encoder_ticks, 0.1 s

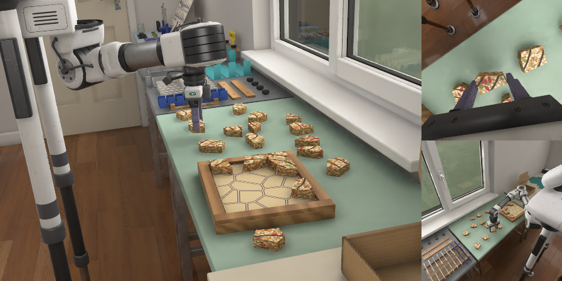R joints 46 101 -96 138 92 -78 109, 541 124 54, 0 0 -100, 30 96 0, 62. Torso joints 569. Base. Camera 320 -1262 542, 17 92 -37, 98 -21 -7
2567,3192,950,3615,3098,1162,3283,62,569,0,0,2048

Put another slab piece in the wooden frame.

2649,3217,1000,3621,3150,1148,3272,60,567,0,0,2048
